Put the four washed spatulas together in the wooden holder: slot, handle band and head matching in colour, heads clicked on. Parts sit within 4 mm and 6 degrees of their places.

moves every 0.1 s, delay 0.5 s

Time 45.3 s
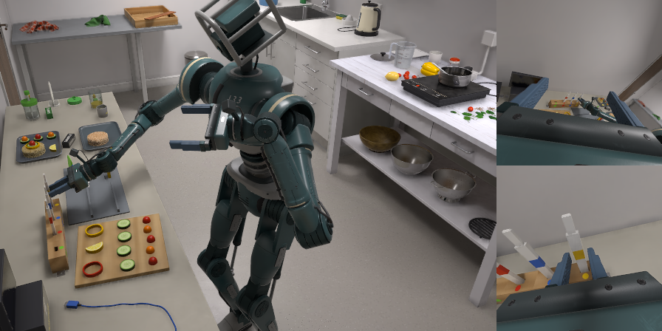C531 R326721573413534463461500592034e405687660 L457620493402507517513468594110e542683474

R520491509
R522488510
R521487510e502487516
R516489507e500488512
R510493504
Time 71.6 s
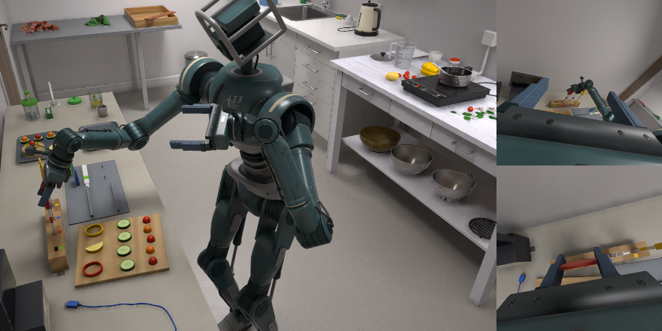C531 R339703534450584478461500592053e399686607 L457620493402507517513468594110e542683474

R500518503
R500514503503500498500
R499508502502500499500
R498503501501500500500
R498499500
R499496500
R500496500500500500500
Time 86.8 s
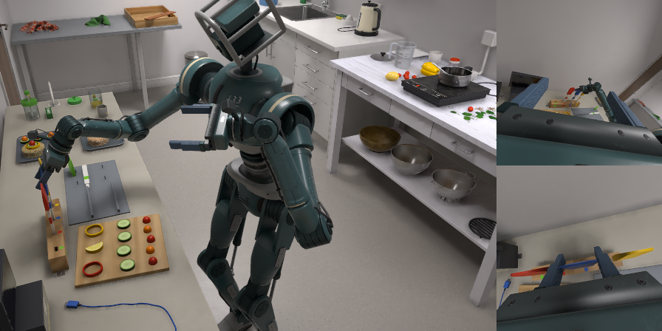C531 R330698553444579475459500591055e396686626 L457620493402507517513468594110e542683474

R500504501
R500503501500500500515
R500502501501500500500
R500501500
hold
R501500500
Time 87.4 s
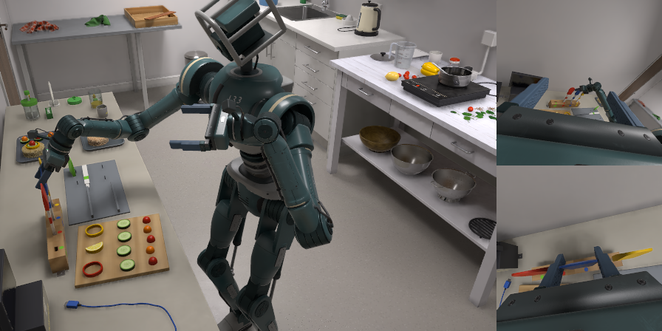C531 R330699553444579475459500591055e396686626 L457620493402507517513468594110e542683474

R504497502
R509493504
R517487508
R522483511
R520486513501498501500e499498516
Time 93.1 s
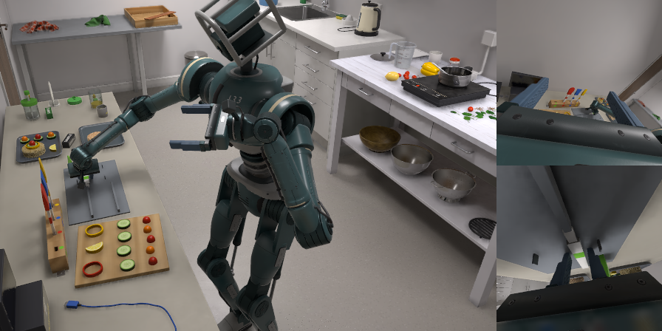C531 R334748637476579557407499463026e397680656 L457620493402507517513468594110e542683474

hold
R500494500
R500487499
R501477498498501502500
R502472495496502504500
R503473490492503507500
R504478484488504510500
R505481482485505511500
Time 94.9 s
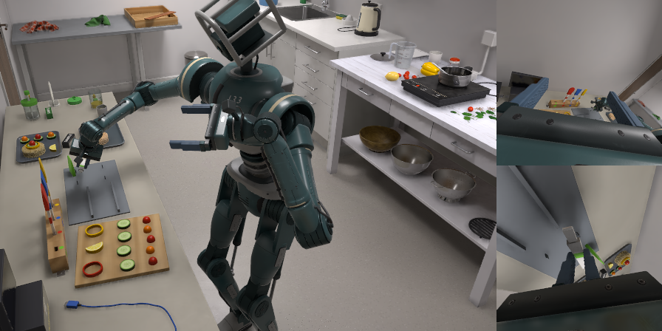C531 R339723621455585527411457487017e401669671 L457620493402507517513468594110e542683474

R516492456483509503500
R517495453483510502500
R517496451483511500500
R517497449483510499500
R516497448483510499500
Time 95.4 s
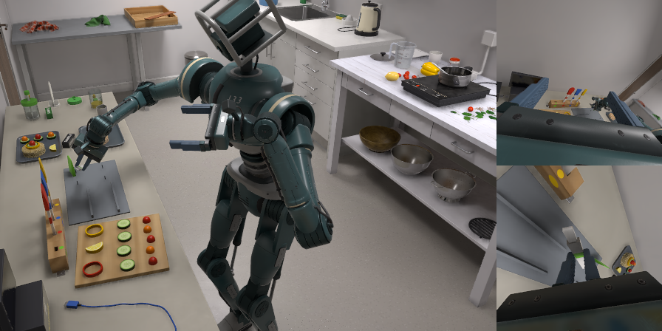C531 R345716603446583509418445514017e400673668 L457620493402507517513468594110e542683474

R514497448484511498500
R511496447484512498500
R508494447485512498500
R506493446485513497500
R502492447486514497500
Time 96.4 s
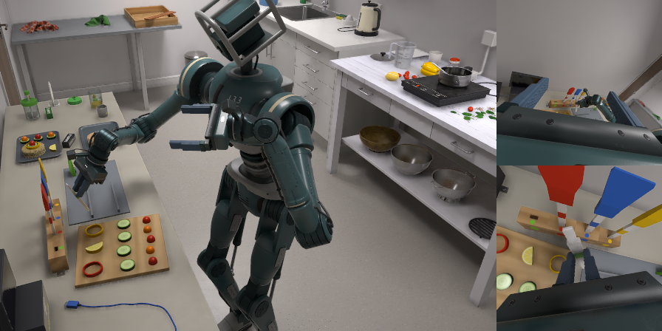C531 R358711550446583482436474572017e401693625 L457620493402507516513468594110e542683474

R493493473494508498500
R496496484496505499500
R498498493
hold
hold
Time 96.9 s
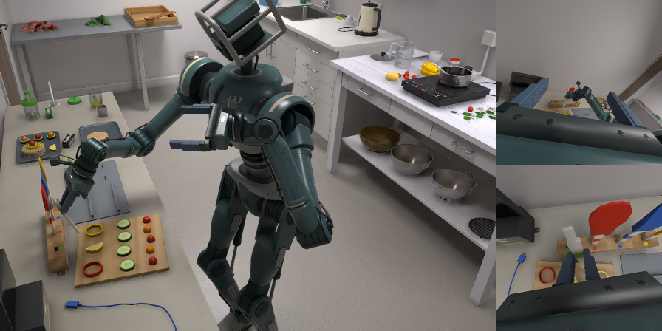C531 R355706524447582478455495589017e405690601 L457620493402507516513468594110e542683474

hold
hold
hold
R499500500
hold
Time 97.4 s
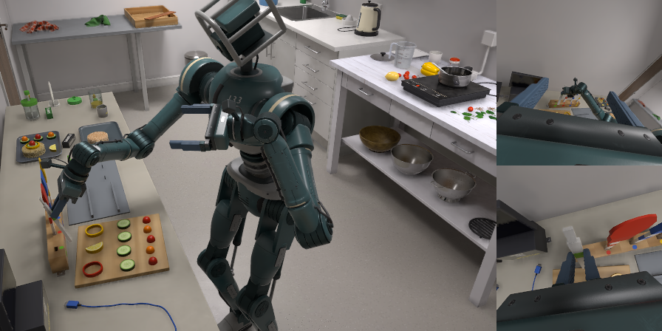C531 R354704518447582477461500592017e405688597 L457620493402507517513468594110e542683474

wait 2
R498501500498500503500e498501505
R497501499496500507500
R495501498495500511500
R494501497494500514500
R494502497493500514500
R495503497494500512500
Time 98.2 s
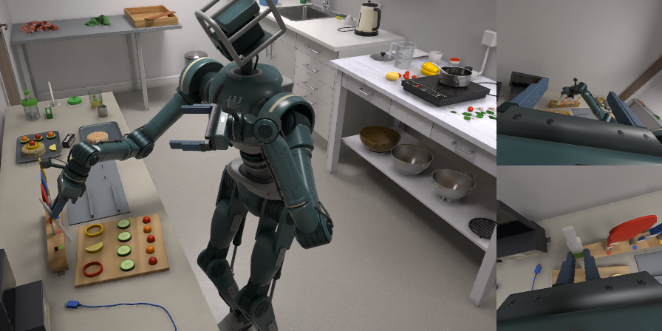C531 R354704518447581477461500592017e405688597 L457620493402507517513468594110e542683474

R497506499497500507500
R500509499499500503500
R500511500
R500512500
R500516500
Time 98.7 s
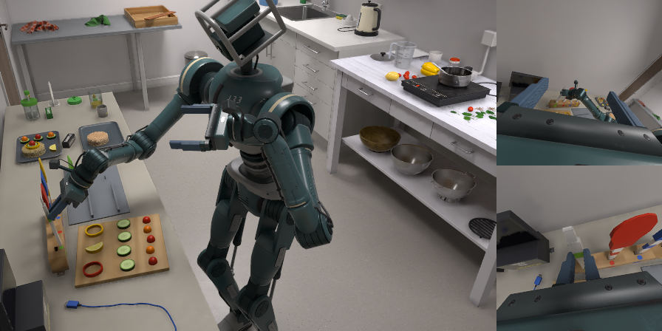C531 R351705517431566470461501592017e407693603 L457620493402507517513468594110e542683474

R501521500
R501521500
R500520500
R500516500
R500510500
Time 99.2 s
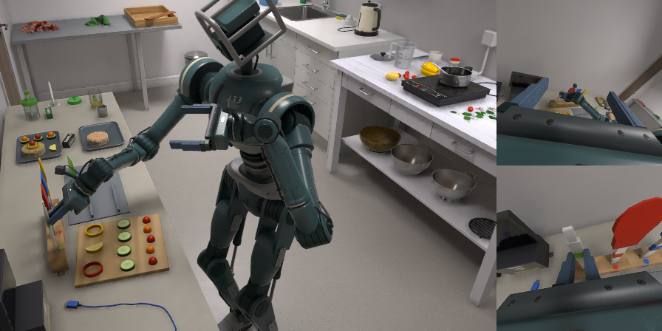C531 R350710517428562469461501592017e408695605 L457620493402507517513468594110e542683474

R500505500
hold
hold
hold
R500500500500500500517
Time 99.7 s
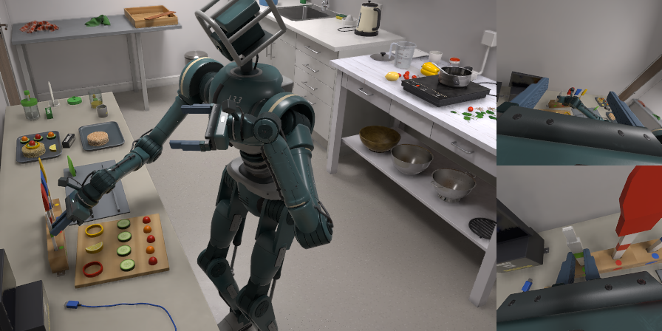C531 R350720517428562469461501592017e411698605 L457620493402507517513468594110e542683474

hold
hold
R500500500
hold
hold
R502498501
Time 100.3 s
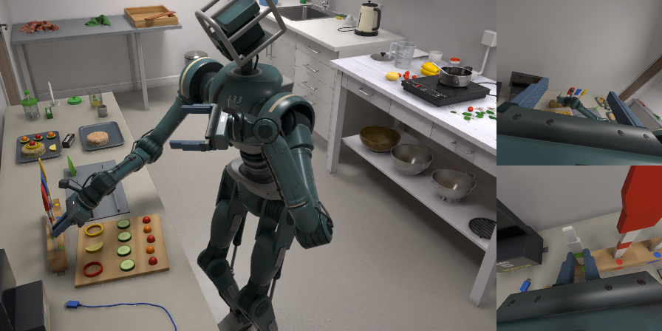C531 R350721516428562469461501592023e411698605 L457620493402507517513468594110e542683474

R506495503
R510491509
R512488516500500499500e497503516
R509486526500499498500e494502525
R501486538501499498500e492501535
R495487547501499498500e491500543
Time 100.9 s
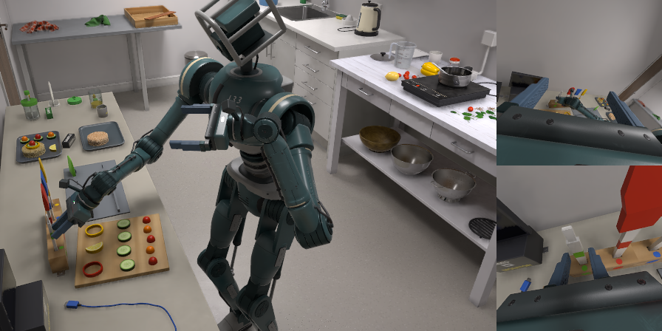C531 R352720517428562469461501592034e411698606 L457620493402507517513468594110e542683474

R492486551501498498500
R492485554502498497500
R492486555502498497500
R492488556502498497529
R491490556502498498500
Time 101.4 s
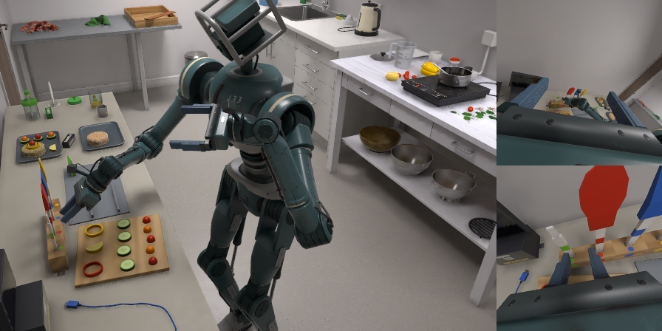C531 R354713533430564468459501591034e408699621 L457620493402507517514468594110e542683474

R491491556501498498500
R491493556501498497500e503472558
R491495556502498497500
R491496556502498498500
R491498554502498498500
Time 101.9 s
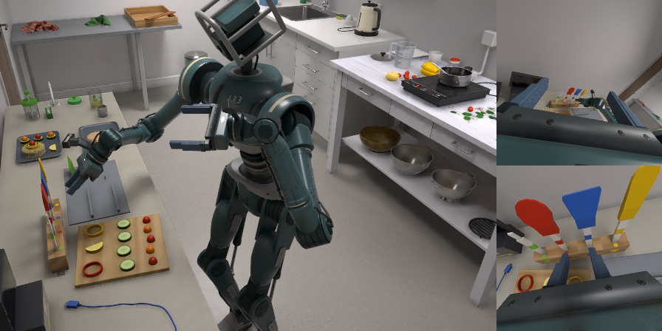C531 R351706561434568467456500590047e406694648 L457620493402507517514468594110e542683474

R491500549501498498500
R490501545501498498500e516465533
R488504545502498497500e523489524
R485509550502498497500e528505518
R481514553502498498500
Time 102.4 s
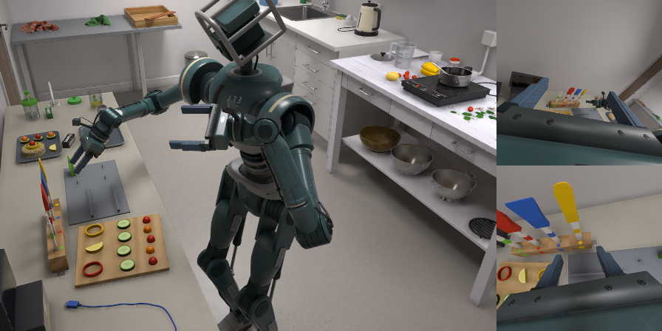C531 R346703590438571466452500588063e410676677 L457620493402507517514468594110e542683474

R478517552502499498500
R476520548502498498500
R475523545501498498500
R473526542501498498500
R472527539502498498500
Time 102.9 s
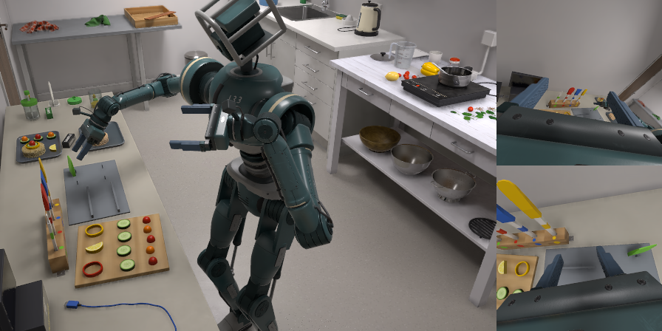C531 R339706615443574465448500585063e421669690 L457620493402507517513468594110e542683474

R474525533502498498500
R477524528
R483518520501499499500
R489511512
R495505505e496498498
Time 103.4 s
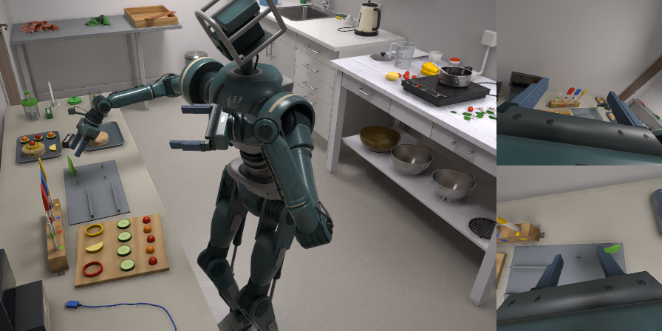C531 R325719638447577464445501583063e422669690 L457620493402507517513468594110e542683474

R499502502e498497500
hold
hold
R498505499
R495511498501500500500
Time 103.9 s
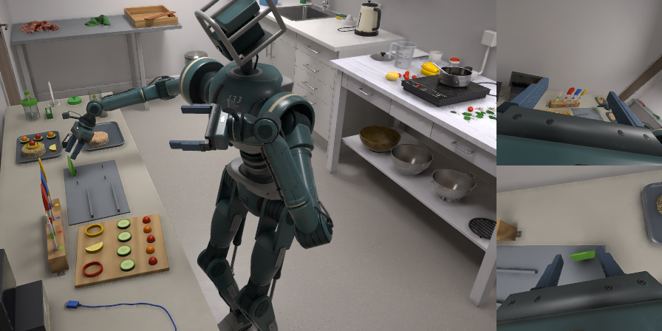C531 R317727648449578464444501583063e417670686 L457620493402507517513468594110e542683474

R493519497
R493524495
R494526495
R494524495500500501500
R495518496
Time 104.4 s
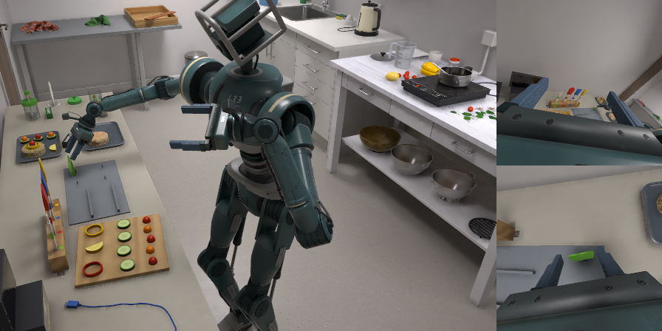C531 R316729648449579465444500583063e416671685 L457620493402507517513468594110e542683474

R497513498
R499506499
R500502500
hold
R500500500500500500460
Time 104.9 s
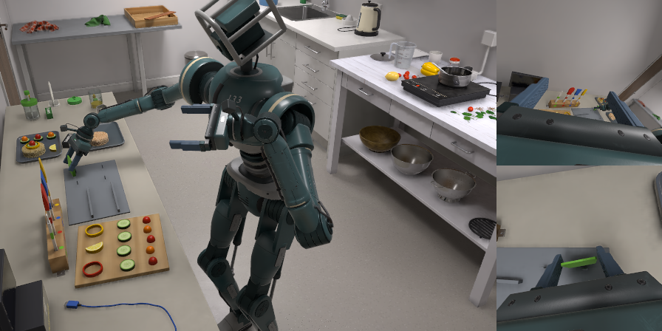C531 R313741645448578465444500583063e413680678 L457620493402507517513468594110e542683474

R500500500500500500460
R500500500500500500460
R501500500500500500460
R500501500500500500490
R500501500500500500490
R500501500500500500490
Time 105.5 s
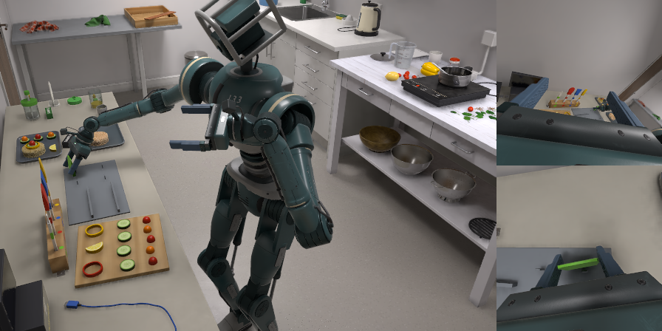C531 R313742645448578466444499583058e413681676 L457620493402507517513468594110e542683474

R500501500500500500490
hold
hold
hold
hold
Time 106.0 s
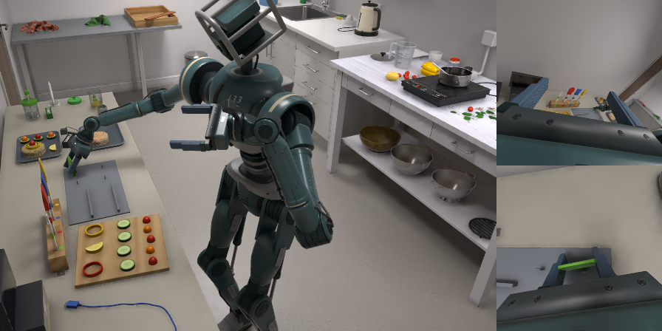C531 R313742645448578465444499583047e413681677 L457620493402507517513468594110e542683474

R500495500
R500489500
R499477500
R500469499
R501464494
R503466486500501499500
R507472472
R510477460500502500500e495487503
R512482453e494492499
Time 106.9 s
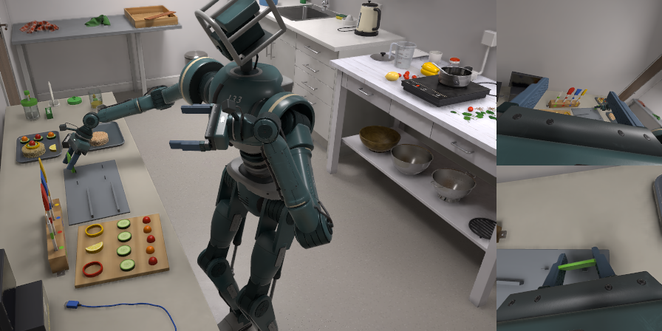C531 R313734645448578466444499583047e413676680 L457620493402507517513468594110e542683474

R513483451500502501500
R515484450
R518484450499502500500
R519484451
R521484451499502500500
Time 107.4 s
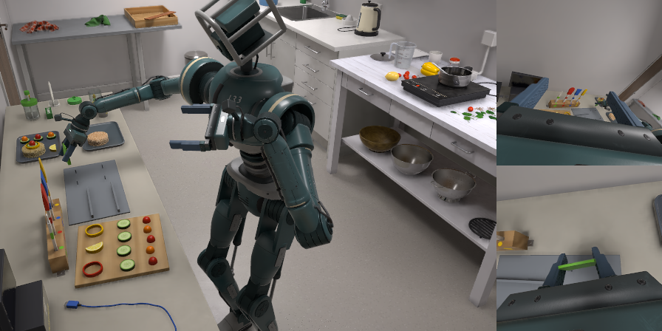C531 R317720629448579467446499584047e411668683 L457620493402507516513468594110e542683474

R522484452
R522484453500502500500
R523484453
R524483453500501499500
R525484454500501499500
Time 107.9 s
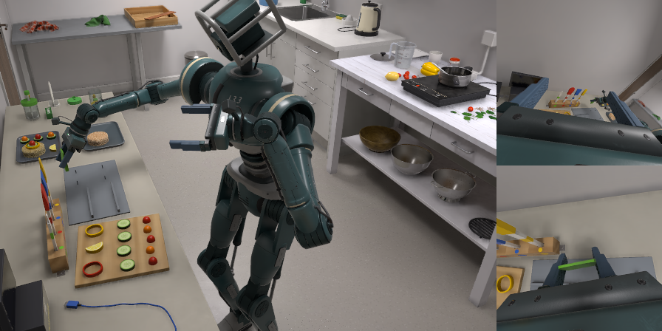C531 R326712603447578468448500586047e407674676 L457620493402507516513468594110e542683474

R525484454500502500500
R525484454
R525484454499501500500
R525484453499501500500
R524485453500502500500
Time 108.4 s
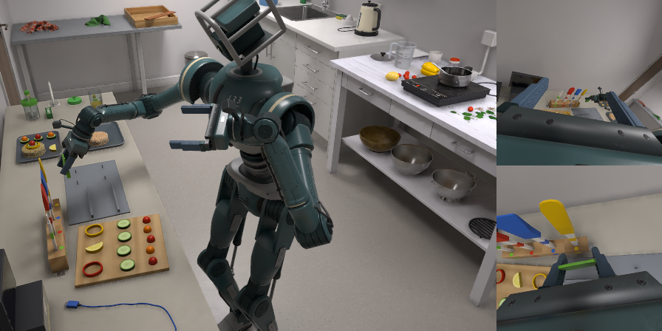C531 R339703579446579470451500587047e401683659 L457620493402507516513468594110e542683474

R521486452500502499500
R518487451500502499500
R513488449500502500500
R507490448499502500500
R497494449499503500500
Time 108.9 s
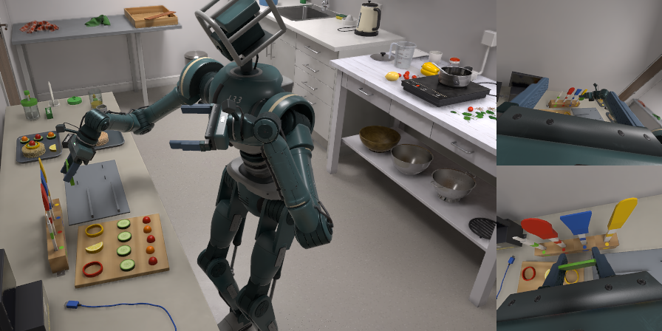C531 R352695555445579471454500589047e397687635 L457620493402507516513468594110e542683474

R487498452500503500500
R478503461500502500500
R474506472499502501500
R477507484
R484505492
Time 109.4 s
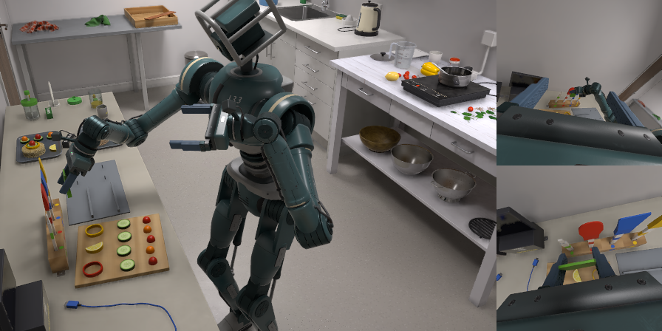C531 R357690528445579474458501591047e397683608 L457620493402507516513468594110e542683474

R492503498
hold
hold
hold
R499504500
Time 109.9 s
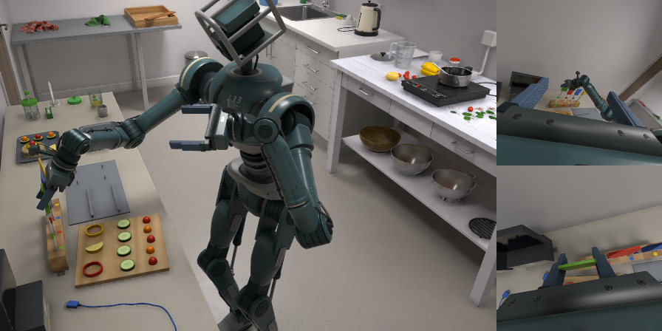C531 R346692514444579475461501592048e399677595 L457620493402507516513468594110e542683474

R499507500
R500508500
R501508500e499501503
R500508500
R500508501
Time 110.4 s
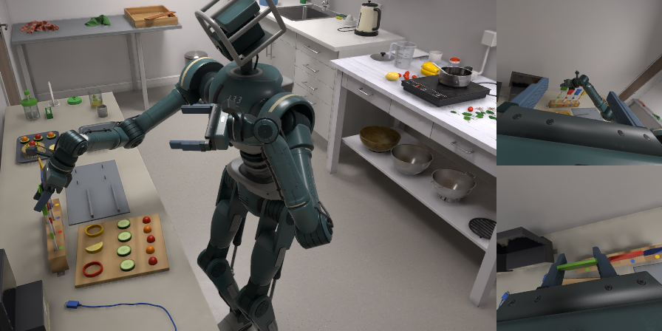C531 R346693514444579475461501592050e399677595 L457620493402507517513468594110e542683474

R500509500500500499500
R500509500
R500505500
hold
R500501500
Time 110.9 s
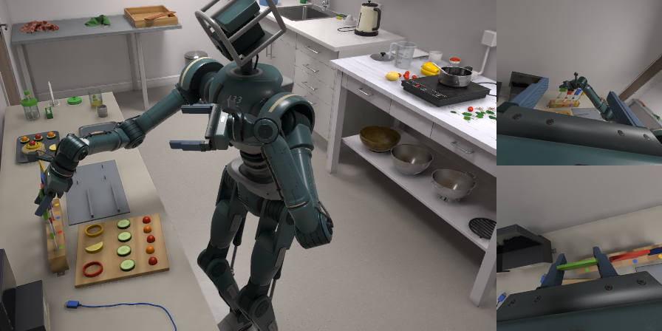C531 R346697514444579475461501592051e399678596 L457620493402507517513468594110e542683474

hold
R500501500
R500504501
R500508501501501500500
R500510502
R501513502501500499500
R500516503502500498500
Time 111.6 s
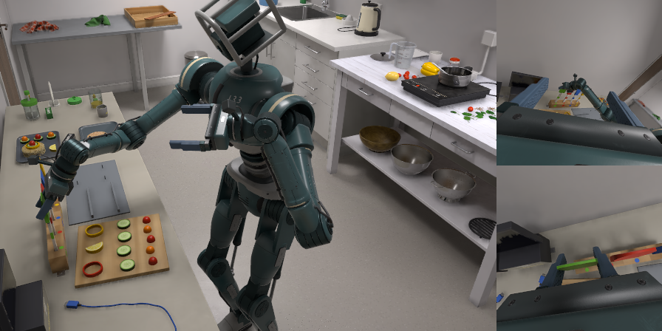C531 R346699514444579475461501592051e399679596 L457620493402507517513468594110e542683474

R500516503
R500516503
R500519504503501498500
R500520504
hold
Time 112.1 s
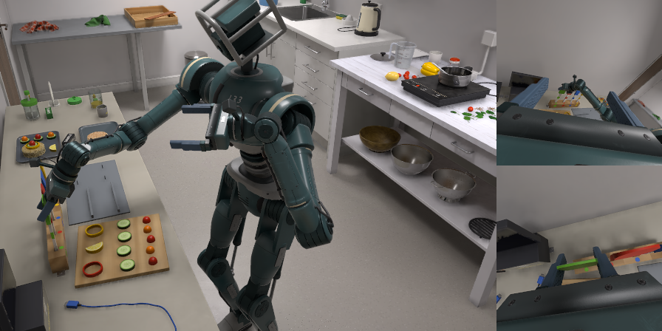C531 R346703515444579476461501592051e400680597 L457620493402507517513468594110e542683474

R499517504503500498500
R499513503
R498507501502500499500
R498501500501500500500
R498497500
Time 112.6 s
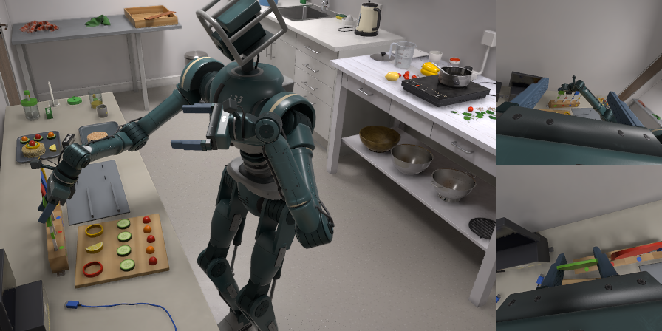C531 R346703515444579475462502592051e400681597 L458620494402507517513468594110e542684474

R498495500500500500500
R499494499
hold
hold
hold
R500502500
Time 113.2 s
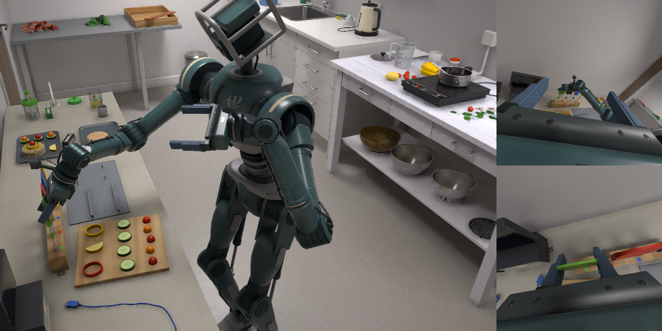C531 R346703515444579476461501592051e400680597 L457620493402507517513468594110e542683474

R500505501500500500516
hold
hold
hold
hold
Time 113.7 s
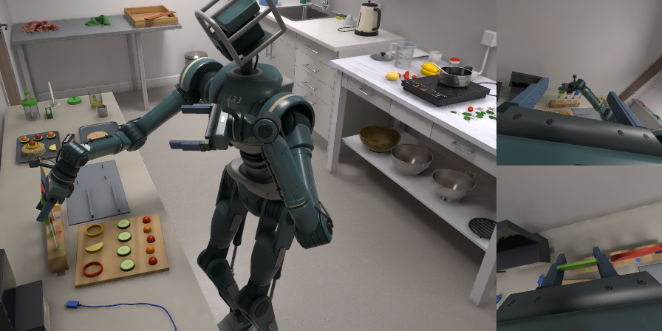C531 R345702515444579475461501592051e400680596 L457620493402507517513468594110e542683474

R503498501
R507494503
R514489506
R520485509
R525482510
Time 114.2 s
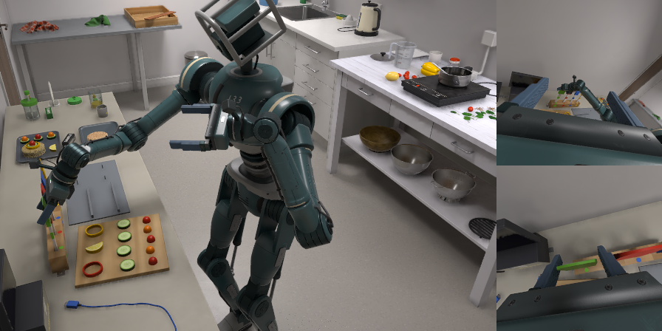C531 R346703515444579475461501592067e400680597 L457620493402507517513468594110e542683474

R527480512501501499540
R531480514501501499540e498502507
R536482516500500500540e499504508
R535489515500500500533e502507508
R530496513
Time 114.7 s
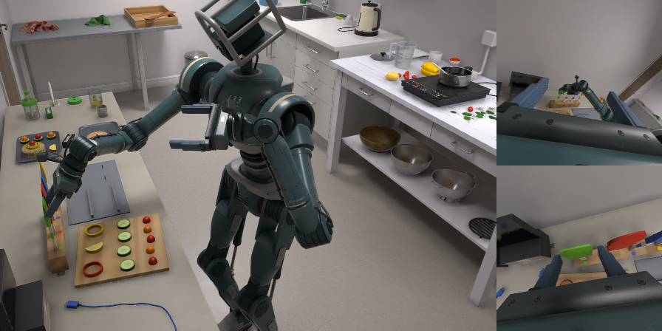C531 R354697518444579475461501592067e400682600 L457620493402507517513468594110e542683474

R521501509
R513503506
R506502503
hold
hold
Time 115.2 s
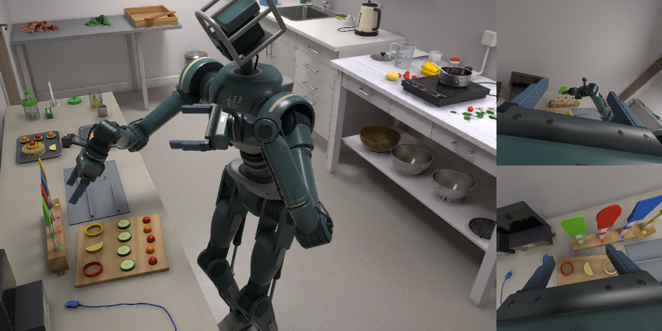C531 R371689526444579476462501592104e400685603 L457620493402507517513468594110e542683474

hold
hold
hold
R500500499
hold
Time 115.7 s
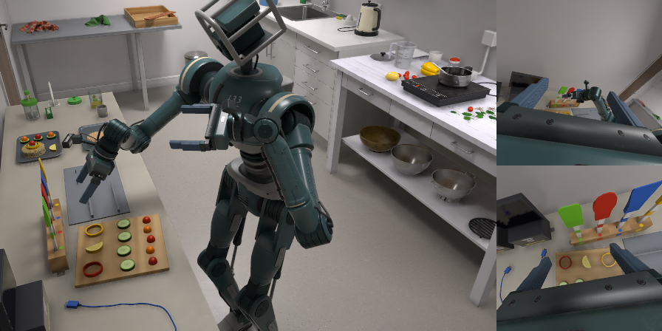C531 R374690527444579476462501592110e401687604 L457620493402507517513468594110e542683474

hold
hold
hold
hold
hold
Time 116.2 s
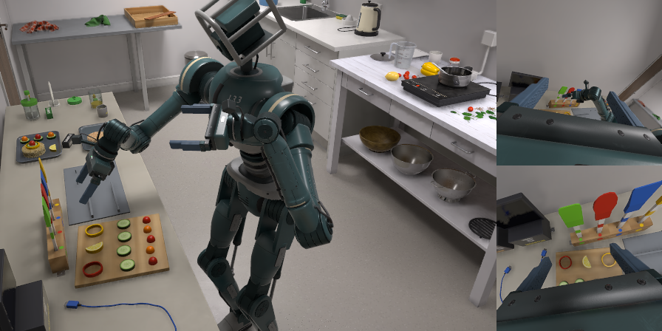C531 R374690527444579476462501592110e401687604 L457620493402507517513468594110e542683474

hold
hold
hold
hold
hold
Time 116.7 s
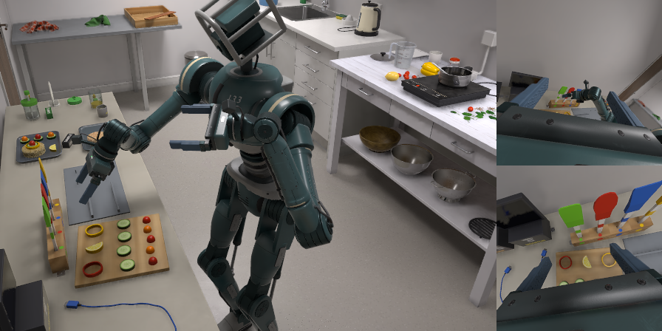C531 R374690527444579476462501592110e401687604 L457620493402507517513468594110e542683474

hold
hold
